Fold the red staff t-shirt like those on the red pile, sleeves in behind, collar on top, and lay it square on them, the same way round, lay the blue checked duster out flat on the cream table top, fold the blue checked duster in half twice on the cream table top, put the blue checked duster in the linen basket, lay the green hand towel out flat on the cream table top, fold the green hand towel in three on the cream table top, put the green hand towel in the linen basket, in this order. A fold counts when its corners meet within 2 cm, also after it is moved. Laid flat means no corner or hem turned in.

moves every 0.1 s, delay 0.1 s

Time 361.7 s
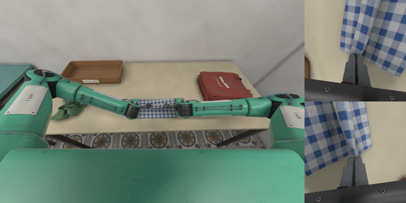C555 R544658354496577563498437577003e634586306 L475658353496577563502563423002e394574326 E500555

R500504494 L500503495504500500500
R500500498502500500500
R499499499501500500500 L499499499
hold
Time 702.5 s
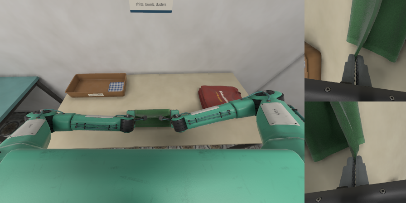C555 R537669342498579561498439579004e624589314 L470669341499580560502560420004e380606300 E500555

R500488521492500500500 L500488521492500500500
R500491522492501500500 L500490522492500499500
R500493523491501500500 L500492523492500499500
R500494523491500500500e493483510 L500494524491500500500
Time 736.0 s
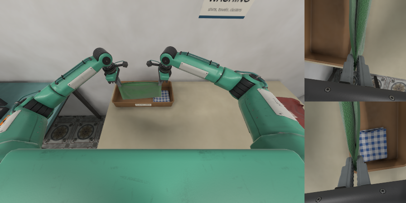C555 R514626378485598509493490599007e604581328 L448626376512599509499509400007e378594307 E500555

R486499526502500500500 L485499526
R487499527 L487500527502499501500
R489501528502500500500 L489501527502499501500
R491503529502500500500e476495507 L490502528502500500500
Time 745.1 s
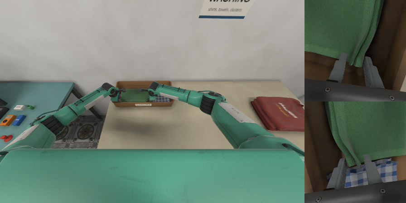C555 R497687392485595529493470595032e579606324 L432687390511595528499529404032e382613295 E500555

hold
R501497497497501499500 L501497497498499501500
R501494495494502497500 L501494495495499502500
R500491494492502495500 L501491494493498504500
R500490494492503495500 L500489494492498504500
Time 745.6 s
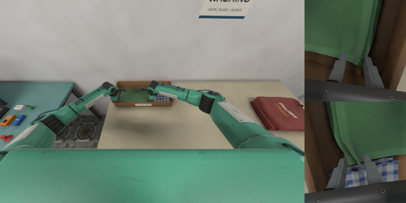C555 R497685391488596524494476597032e578605325 L432685389509597524499524403032e382613296 E500555

R500489494492503495500 L501488495492498504500
R502488495493503495500 L501488495493498504500
R501487496494502497500 L502487496494499503500
R501488496495501497500 L501488497495499502500
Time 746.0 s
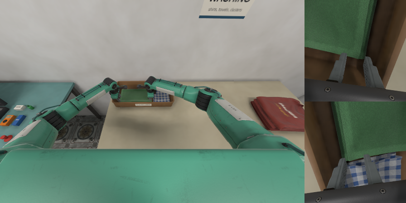C555 R497681389496599513496487599032e573602327 L432681387503599513501513401032e384610299 E500555

R501488497497501498500 L501488498497499502500
R501489499498501498500 L501489499498499502500
R501491499498501499500 L500491499498500501500
R500493499 L501493499498500501500
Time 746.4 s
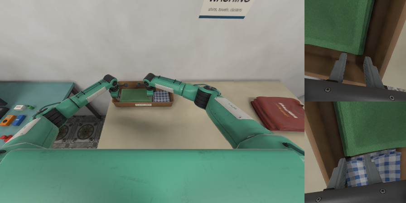C555 R497677388499600508498492600032e571600329 L432677387500600508502508400032e385609302 E500555

R501496499499500500500
hold
hold
hold
R501502498500500500493 L500501499500500500493
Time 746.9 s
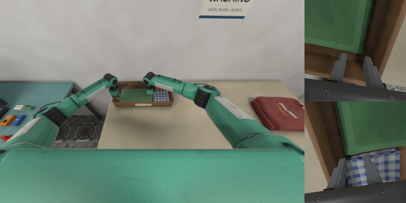C555 R497675388499600507498493600032e570599329 L432676387499600507502507400032e385608303 E500555

R502505498 L500504499
R502508498500500500493 L500507498500500500493
R503509498501500500493 L500509498
R503510497501500500493 L500510499501500500493
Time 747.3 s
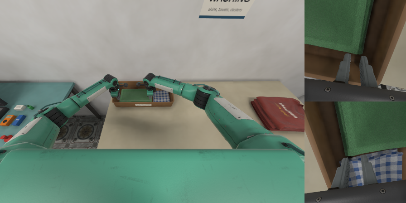C555 R498678388500600506498494600022e570600328 L432678387500600507502507400018e386609303 E500555

R503510498500500500493 L500510499
R502510498500500500494 L500510498500500500496
R502510498500500500496e494502499 L500510498
R502511498500500500497e494502499 L501510498500500500497
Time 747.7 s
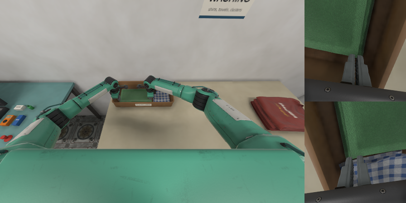C555 R498682388500600507498493600008e569602327 L432682386500600507502507400003e387610302 E500555

R501510498500500500497 L501510498
R501511497 L501510497
R501510496 L501509497
R501509495 L501509496e503501502
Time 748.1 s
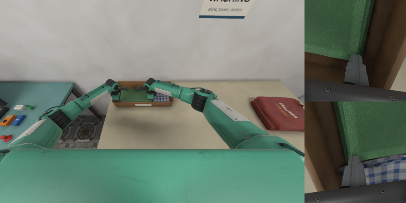C555 R499688387500600507498493600000e568604327 L432688386500600507502507400000e388612302 E500555

R501508496 L501508496
R501506497 L500505497
R500504498 L501504498
hold
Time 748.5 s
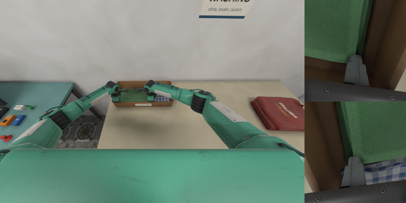C555 R498692386500600507498493600000e567605326 L431691385500600507502507400000e388613301 E500555

R501500499
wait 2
R501494499 L501495499
R501488499 L501489499
R501482499 L501482499
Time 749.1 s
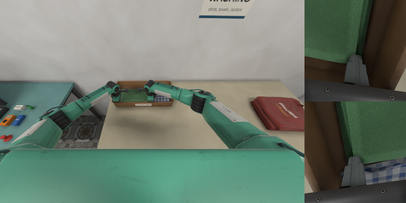C555 R498691386500600507498493600000e567606325 L432691385500600507502507400000e388613301 E500555

R501478499 L500477500
R501476500 L500475501
R501477500 L501477501
R501482500 L501482500
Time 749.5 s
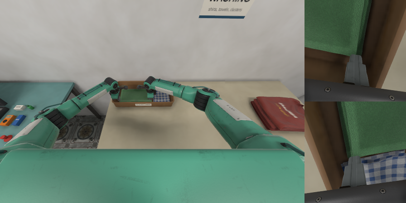C555 R499682386500600507498493600000e570602327 L432682385500600507502507400000e386610302 E500555

R501487500 L501487500
R501492499 L501492500
hold
R501499499
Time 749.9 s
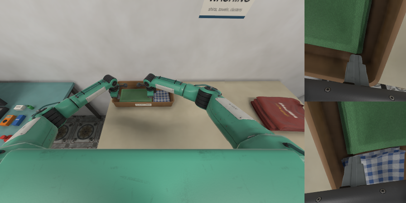C555 R498677386500600507498493600000e572600328 L432677386500600507502507400000e385608302 E500555

hold
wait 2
R501489497500500500530e501493503 L501488497500500500530
R501479495 L501478495
R502474495 L500474495
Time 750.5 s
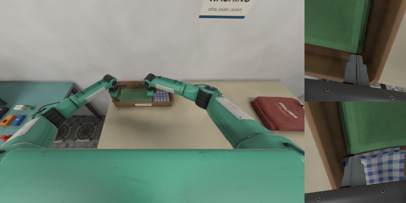C555 R498676386500600507498493600001e573599329 L432676385500600507502507400010e384607302 E500555

R502475494 L501475494
R502474494 L501475495
R501477495 L501476495
R501485497 L501485497
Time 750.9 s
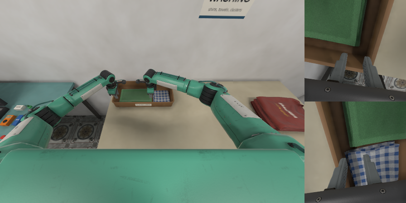C555 R499665384500600507498493600030e577595330 L431665383500600507502507400030e380604301 E500555

R501494498 L501494498
L501499499
hold
hold
